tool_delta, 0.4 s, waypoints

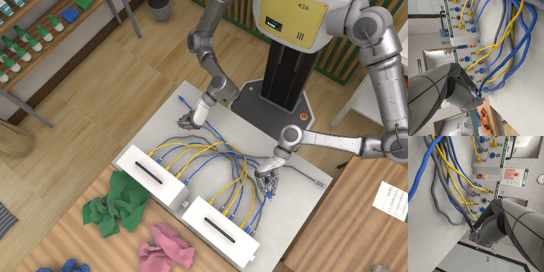R -181 1131 490, -83 55 7, -8 1 -100, 1, tips 16 38 134, 17 62 136, 7 48 69, -11 45 61. L 152 1131 196, 14 55 -82, 99 -1 17, 1, tips 16 -38 134, 17 -62 136, 7 -48 69, -11 -46 61. Base. Camera 1252, -7 93 35, 100 8 0

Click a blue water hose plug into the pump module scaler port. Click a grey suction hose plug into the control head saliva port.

R490544499471501481499t505538481i507462479m500501499r499501499 L497451489524501516499t505463482i508537480m500500500r500500500 B500500500
